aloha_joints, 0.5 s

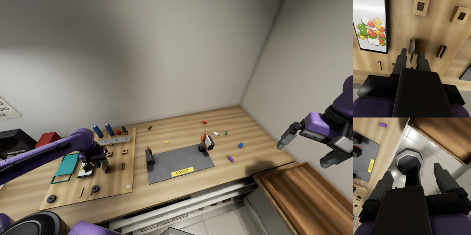R joints 157 63 47 115 80 120 -158, 407 -288 357, 0 0 -100, -34 -94 0, 94. L joints 77 104 84 123 -73 -86 69, 340 453 71, 0 0 -100, 41 -91 0, 26. Torso joints 823. Base. Camera 131 19 684, 71 17 -69, 23 -97 0
[1.347, 1.807, 1.458, 2.139, -1.272, -1.504, 1.210, 0.27, 2.736, 1.104, 0.824, 2.010, 1.401, 2.093, -2.755, 1.00, 0.823, 0.000, 0.000, 0.000]

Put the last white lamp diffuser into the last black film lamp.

[1.347, 1.807, 1.458, 2.139, -1.272, -1.505, 1.209, 0.00, 2.735, 1.103, 0.824, 2.009, 1.401, 2.093, -2.754, 1.00, 0.823, 0.000, 0.000, 0.000]
